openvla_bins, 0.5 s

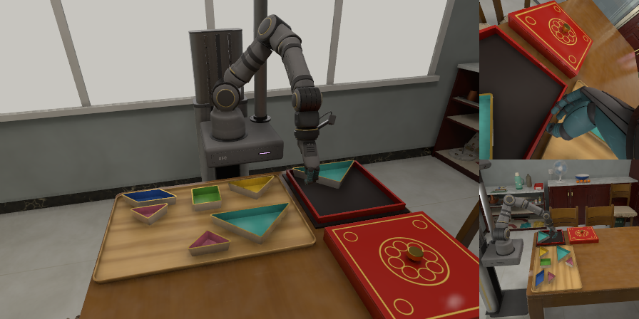R 196 46 836, 3 64 77, 4 77 -64, 16, tips 12 25 105, 20 54 105, 5 54 106. Base. Camera 1324, -4 -88 -48

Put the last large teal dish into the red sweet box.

99 146 98 126 63 93 52 128 128 128 128 128 128 128 128 128 128 128 128
